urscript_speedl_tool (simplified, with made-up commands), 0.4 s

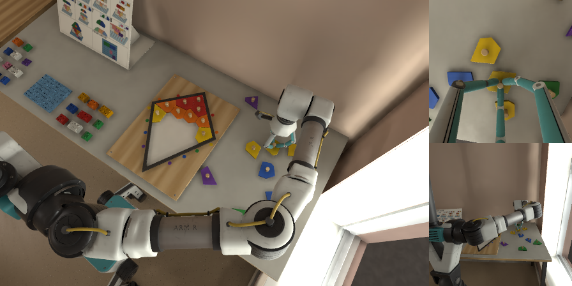R 206 910 393, 0 100 0, 76 0 65, 10, tips 0 -11 199, 9 6 200, -11 6 199. Base. Camera 941, -1 92 40, 100 1 0

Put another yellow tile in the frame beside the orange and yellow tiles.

speedl(in_tool([0.062, -0.041, -0.089, 0.00, 0.00, 0.57]), a=5)
rq_move(255)
set_thumb([0.000, 0.000, 0.000])
set_index([0.000, 0.000, 0.000])
set_middle([0.005, -0.001, 0.000])
set_base([0.000, 0.000, 0.000])
